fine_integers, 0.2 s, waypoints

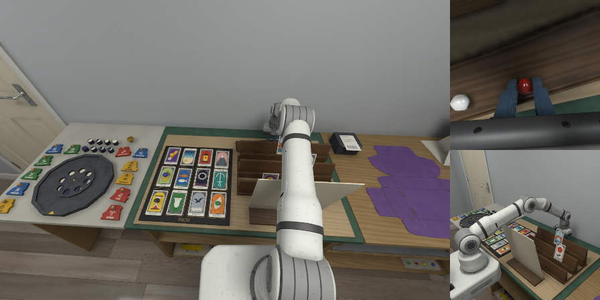R 760 -118 29, -1 0 -100, 24 97 0, 20. Base. Head 0 48. Camera 3 150 804, 67 0 -74, 0 -100 0
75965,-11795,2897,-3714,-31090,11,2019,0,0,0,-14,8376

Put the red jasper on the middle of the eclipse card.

75889,-11794,3260,-3714,-31092,9,1277,18,0,-2,10,8360
